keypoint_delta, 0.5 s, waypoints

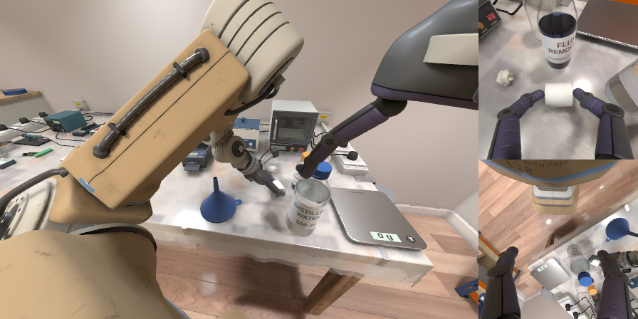R 137 125 103, 0 100 0, -69 0 72, 126, tips 0 -74 146, 0 74 147. L 125 386 386, 64 74 21, 31 0 -95, 46, tips 0 32 146, 0 -31 146. Camera 422, 0 58 81, 100 0 0

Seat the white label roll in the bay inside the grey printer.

R500500500500500500500500500 L500502499498500510503500494t500495500i500504500
